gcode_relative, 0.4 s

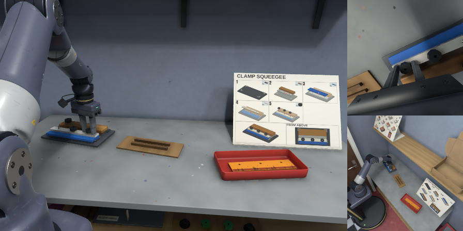R 618 112 52, -1 0 -100, 34 94 0, 36. Base. Camera -174 -291 458, 92 7 -38, 8 -100 1

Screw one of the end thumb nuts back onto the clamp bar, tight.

G91 G1 X0.5 Y-0.4 Z0.0 A0.0 B0.0 C51.2 S36.0
